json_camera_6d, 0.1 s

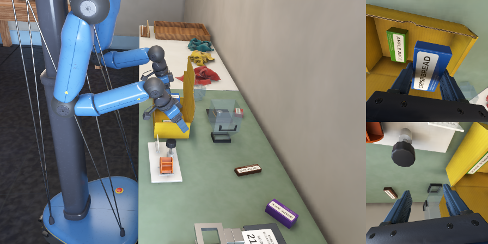R -11 8 1261, 41 58 70, -49 -51 71, 66. L -70 -124 1503, 22 80 55, -11 -54 83, 54. Base. Camera 837, 9 -84 -54
{"right": {"position": [-0.011, 0.008, 1.261], "rotation": [-0.770, 0.633, -0.074, -0.486, -0.507, 0.712], "gripper": 0.066}, "left": {"position": [-0.070, -0.124, 1.503], "rotation": [-0.969, 0.246, 0.029, -0.114, -0.544, 0.832], "gripper": 0.054}, "base": [0.000, 0.000, 0.000]}

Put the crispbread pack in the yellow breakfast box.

{"right": {"position": [-0.011, 0.008, 1.261], "rotation": [-0.771, 0.633, -0.074, -0.486, -0.508, 0.711], "gripper": 0.066}, "left": {"position": [-0.068, -0.116, 1.508], "rotation": [-0.969, 0.246, 0.030, -0.113, -0.545, 0.831], "gripper": 0.052}, "base": [0.000, 0.000, 0.000]}
